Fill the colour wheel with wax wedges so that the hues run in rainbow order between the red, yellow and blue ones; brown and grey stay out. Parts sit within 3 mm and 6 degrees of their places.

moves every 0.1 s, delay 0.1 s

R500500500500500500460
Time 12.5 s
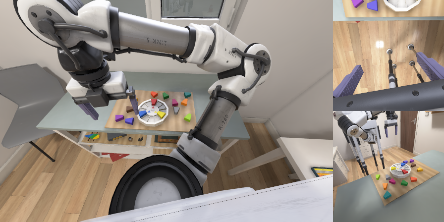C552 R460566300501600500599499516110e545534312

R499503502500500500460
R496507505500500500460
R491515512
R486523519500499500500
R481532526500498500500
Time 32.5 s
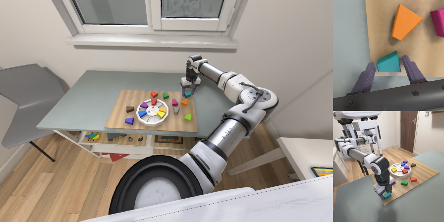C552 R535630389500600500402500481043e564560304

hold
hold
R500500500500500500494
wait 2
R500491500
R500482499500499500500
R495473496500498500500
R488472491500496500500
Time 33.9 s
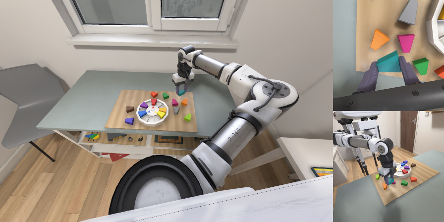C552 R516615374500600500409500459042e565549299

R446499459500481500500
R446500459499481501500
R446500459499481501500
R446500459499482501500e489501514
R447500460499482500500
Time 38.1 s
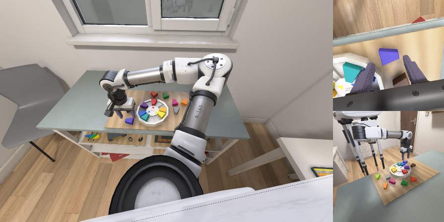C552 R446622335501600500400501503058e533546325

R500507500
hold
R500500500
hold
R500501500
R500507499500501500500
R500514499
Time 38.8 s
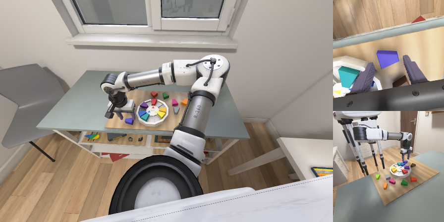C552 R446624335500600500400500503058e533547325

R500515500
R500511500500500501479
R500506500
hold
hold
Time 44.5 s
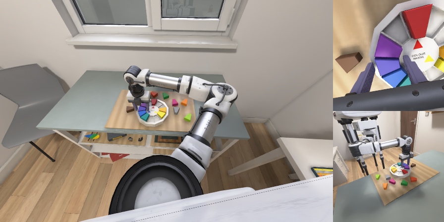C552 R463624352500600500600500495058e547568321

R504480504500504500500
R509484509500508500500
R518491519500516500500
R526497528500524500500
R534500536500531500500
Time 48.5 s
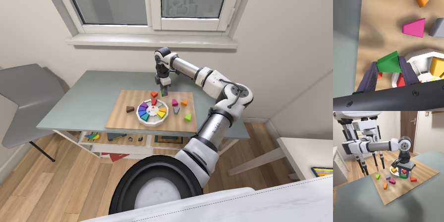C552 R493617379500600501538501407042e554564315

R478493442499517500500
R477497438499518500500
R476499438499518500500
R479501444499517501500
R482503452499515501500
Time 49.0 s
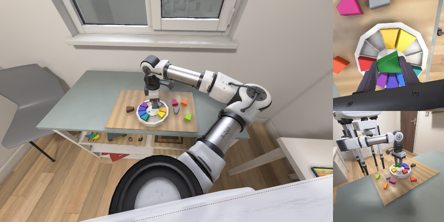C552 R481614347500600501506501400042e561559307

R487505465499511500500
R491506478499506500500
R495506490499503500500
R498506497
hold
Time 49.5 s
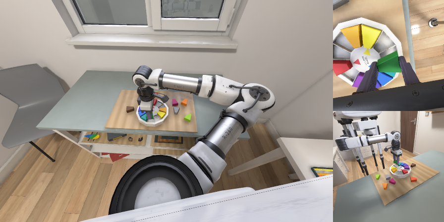C552 R477617337500600500494500400042e562558306

hold
R500500500
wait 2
R501503500
R501507499
R501513499
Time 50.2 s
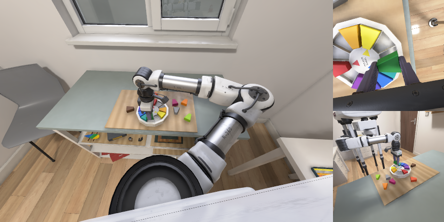C552 R477619337500600500494500400042e562560307

R500516499
R500515500
R500511500501500500516
R500506500
hold
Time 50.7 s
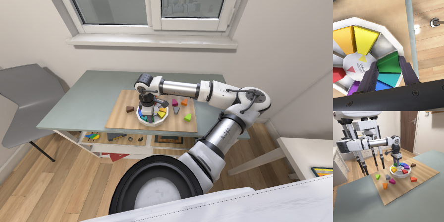C552 R477625336500600500494500400042e562562307

hold
hold
hold
hold
hold
R500491500
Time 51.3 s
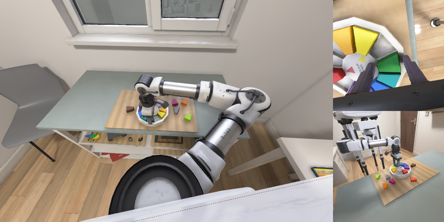C552 R477625336500600500494500400058e562562307

R501483500
R506481501500502500500
R515485502499504500500
R529491503500507500500
R542497504500510500500
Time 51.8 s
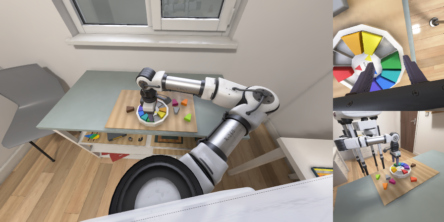C552 R483618337500600500489500401058e566559301

R554500506500513500500e529506458
R562500507500515500500e528507453
R565500507500515500500
R564500507500515500500
R559502506500514500500
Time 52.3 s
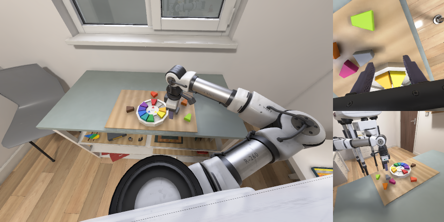C552 R513617340499600500465500407058e579561278

R551504505500513499500
R536508504500509499500
R522512503500505499500
R510514502
R504512500500501500500
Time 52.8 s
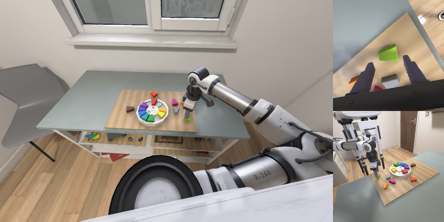C552 R530621342500600500452500412058e582563269

R501507500
hold
R499500500
hold
R500501500
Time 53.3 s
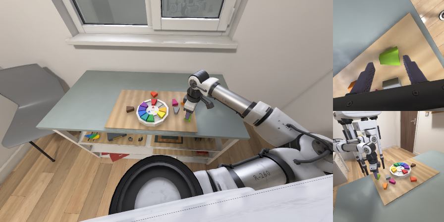C552 R530624342500600500451500413058e583565268

R500507499500501500500
R500514497500503500500
R500515497
R500511499500501500479
R500506500
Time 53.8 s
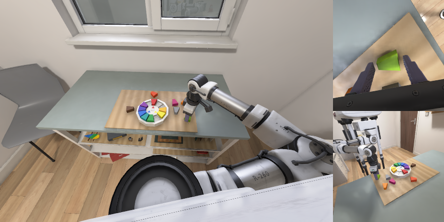C552 R530629341500600500449500414058e583567268

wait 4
R500500500500500500494
hold
hold
R500491500
R499482500
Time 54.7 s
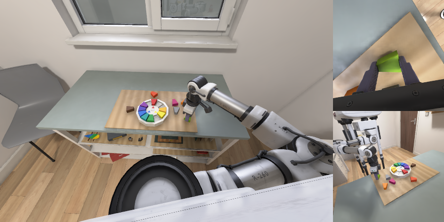C552 R530629341500600500449500414042e583567268

R495474500500497500500
R487472499500492500500
R475474498500484500500
R464480497500477500500e493494522
R453487497500471500500e489497532
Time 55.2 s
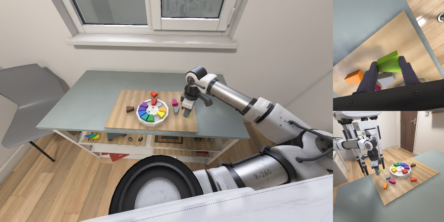C552 R523617341500600500463500407042e581561273

R447494497499467500500e486500539
R444498496500465500500
R445499496500466500500
R449501496500469500500
R456502497500473501500
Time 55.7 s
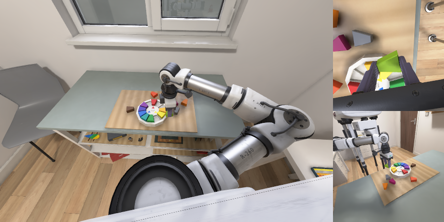C552 R496615339501600500521500402042e571561294

R469504498500480501500
R481505499500488501500
R491506499500495500500
R497506500
R500504500500500500500
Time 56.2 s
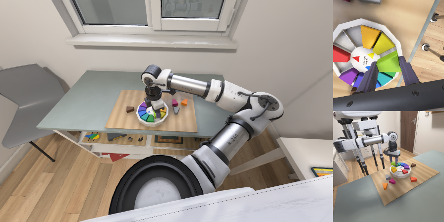C552 R484617338500600500545500411042e566562301

hold
hold
hold
R501503500
R500507499
R500512499
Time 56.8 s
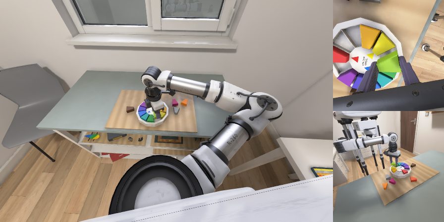C552 R485619338500600500545500411042e567563301

R500515500
R500515500
R500512500500500500516
hold
R500502500
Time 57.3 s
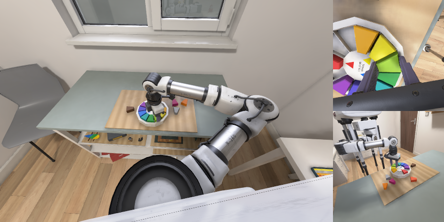C552 R485625338500600500545500411042e567566301

hold
hold
hold
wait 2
R500491500
R501483500
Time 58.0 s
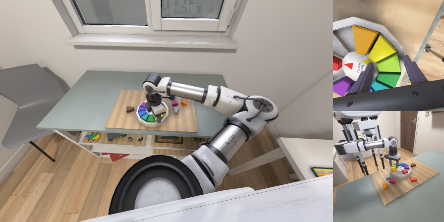C552 R484624338500600500545500411058e567566301

R504481504
R507485509500502500500
R514492518500504500500
R521497527500505500500
R528500535500506500500
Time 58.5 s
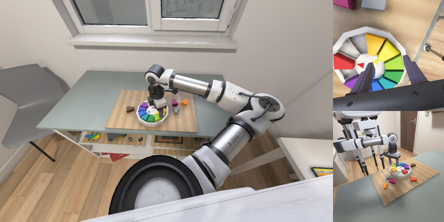C552 R490618345500600500541500409058e568563300

R531500539500507500500
R532500540500508500500
R532500540500508500500
R529502536501507500500
R525504531501506499500
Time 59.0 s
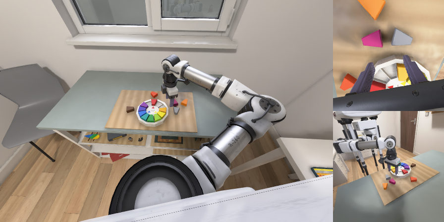C552 R506618364499600499528500404058e568564299

R518508523501504499500
R511511515501503500500
R505513507
R502512502
R500507500500500499500
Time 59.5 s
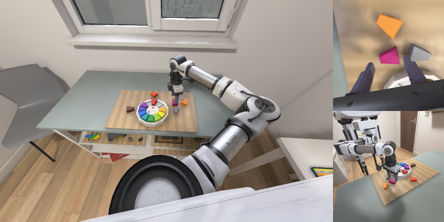C552 R511623371500600500524500403058e568566301

hold
hold
hold
R500508499500501500500e502508498
R500515498
R500517499
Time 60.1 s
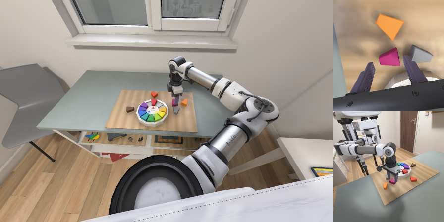C552 R511626371500600500523500403058e568568301

R500511500500500500479
R500506500
hold
hold
hold
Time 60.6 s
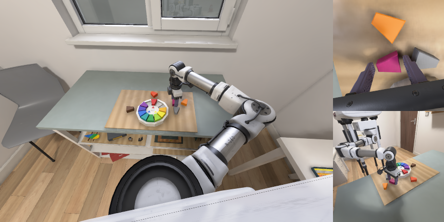C552 R511630371500600500523500403056e568570301

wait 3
R500500500500500500494
hold
hold
R500491500
R500482500500501500500
R498474500500505500500
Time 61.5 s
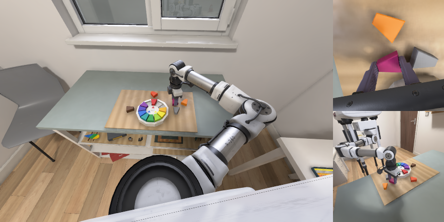C552 R511627371500600500523500403042e568569301

R495472499500510500500
R490474498500520500500
R486480498500529500500
R481487497500537500500
R479493497500542500500
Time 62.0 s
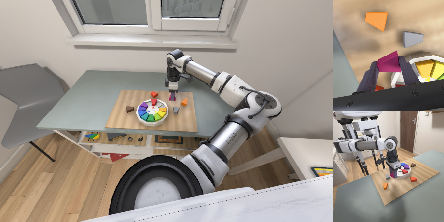C552 R506615370500600500482500402042e565561303

R478496497500545501500
R479499497500545501500
R478500496500545500500
R478500496500545500500e490495510
R478500497500546501500
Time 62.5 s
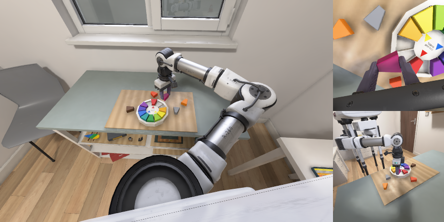C552 R495614368500600500417500444042e561557307

R478500497500546501500
R478500497500545500500
R478500497500545500500
R479500496499545500500
R479500496499546500500
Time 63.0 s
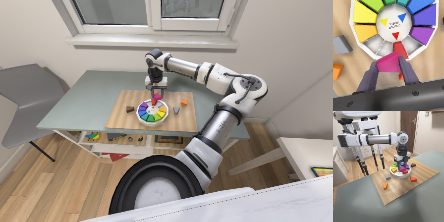C552 R484615367500600500402500521042e555553312

R478499497500546500500
R478500497500545501500
R480501497500541501500e488495508
R483502497500535500500
R488503498500525500500
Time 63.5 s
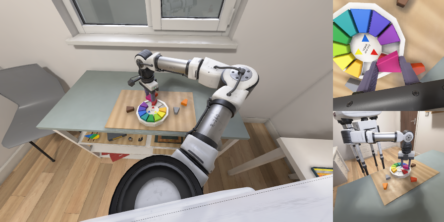C552 R473615365500600500442500582042e548549316

R493505499500516500500
R497506499500508500500
R499506500
hold
R500501500
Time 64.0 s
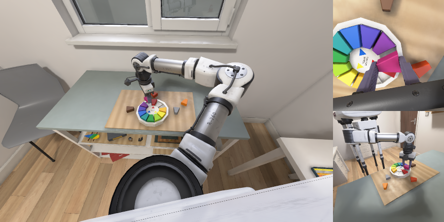C552 R471617365500600500455500589042e547549317

hold
hold
R500503501
R500507501
R500513501
R500517500
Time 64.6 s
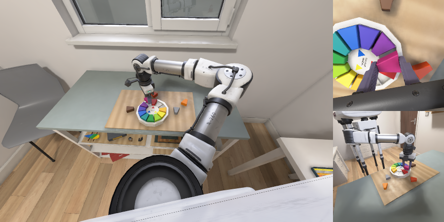C552 R471620365500600500455500589042e547550318

R500516500
R500512500500500500516
R500506500
hold
hold
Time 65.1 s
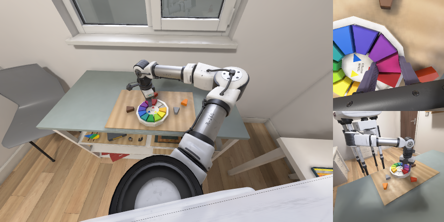C552 R471625365500600500455500589042e547552318

hold
hold
hold
hold
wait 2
R500491500
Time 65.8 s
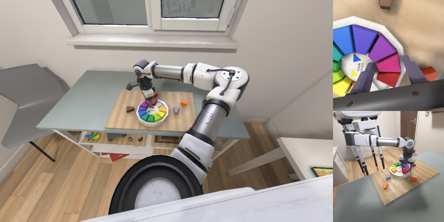C552 R471625365500600500455500589058e547552318

R501483501
R502480506500497500500
R503485513500494500500
R505491527500488500500
R508497539500483500500
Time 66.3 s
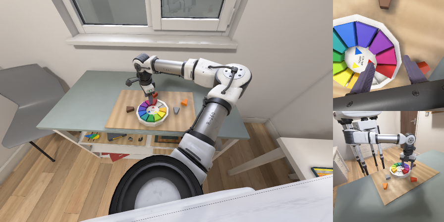C552 R472618369500600500450500587058e545550319

R509502545500479500500
R509505544500480500500
R507509534501485500500
R504512522501490500500
R502513510
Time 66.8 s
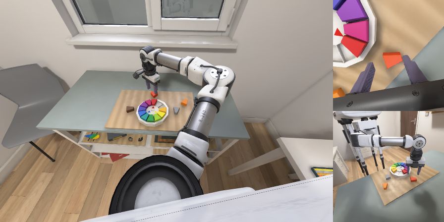C552 R476620388500600500426500567058e538556325

R501512504
R500508500
hold
hold
hold
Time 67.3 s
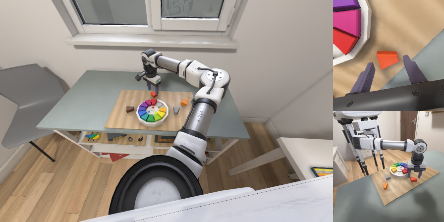C552 R476624390500600500424500565058e538558325

R500507501
R500514501
R500515500
R500511500500500500479
R500506500
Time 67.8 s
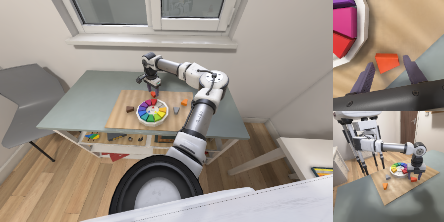C552 R476628390500600500424500565058e538559325

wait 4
R500500500500500500494
hold
hold
R500491499
R500482499500499500500
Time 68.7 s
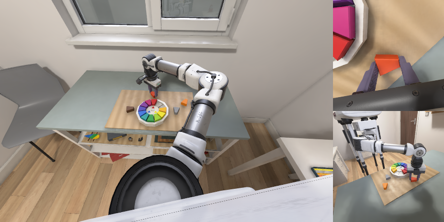C552 R476630390500600500424500565042e538560326

R501474497500495500500
R502472495500489500500
R504474489500479500500
R507480483500469500500
R508488479500461500500
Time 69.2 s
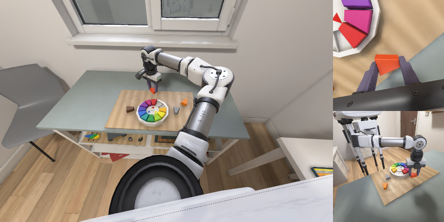C552 R477618388500600500415500552042e540555323

R510494476500456499500e519503488
R510498475499453499500
R510499474499452500500
R509500474499453500500
R509500475500454500500
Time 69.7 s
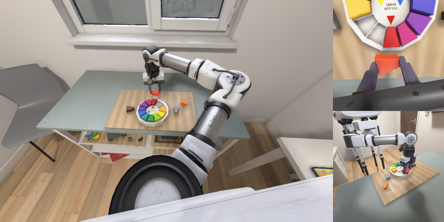C552 R482614376500600500403500478042e550555317

R509501477500457500500
R508502480500463500500
R505504486500473500500
R503506492499483500500
R501507496499492500500
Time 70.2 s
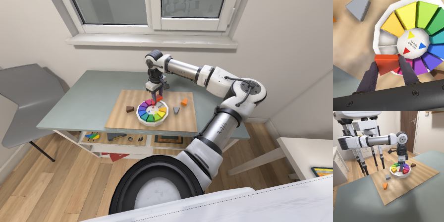C552 R486615365500600501441500419042e558558310

R501506498
hold
hold
hold
R499503501
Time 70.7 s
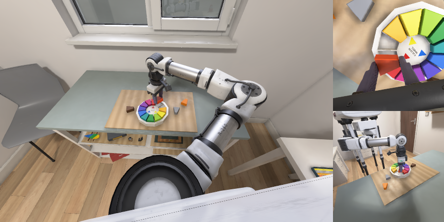C552 R486617364500600500445500417042e558559310

R499507502
R499513502
R500516501
R500515500
R500511499500500500516
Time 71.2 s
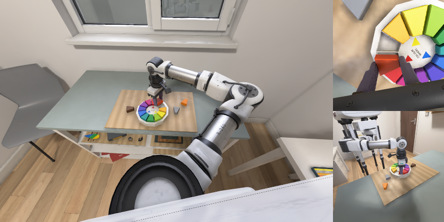C552 R486623364500600500445500417042e558561311

R500506500
hold
hold
hold
R500500500
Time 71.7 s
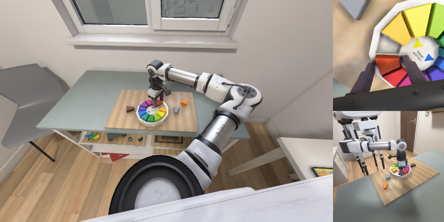C552 R486625364500600500445500417058e558562311

hold
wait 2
R500491500
R501483500
R505481501
R511485502500499500500
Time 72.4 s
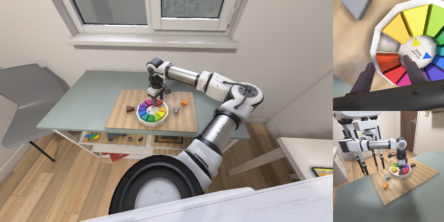C552 R486620364500600500445500417058e558560310

R523491504
R535497506500498500500
R544500507500498500500
R550500508500498500500
R552500509500498500500
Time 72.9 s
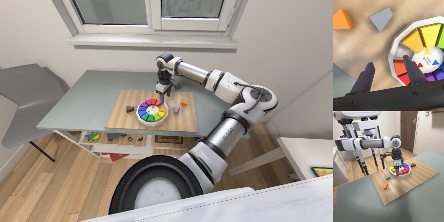C552 R502617367500600500447500415058e566559301

R552500509500497500500
R547502508
R541504507500498499500e510507486
R529509505
R518512503
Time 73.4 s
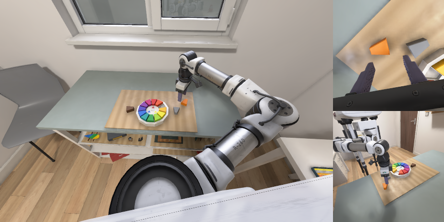C552 R526618371500600500451500413058e572562293

R508513502
R503512501
hold
hold
R499500500
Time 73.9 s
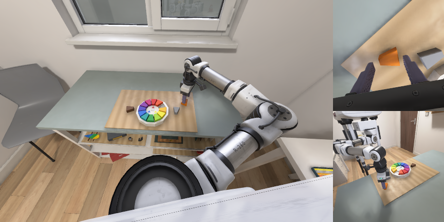C552 R529624371500600500451500413058e572564293

hold
hold
hold
R500507500
R501514500500499500500
R501516499
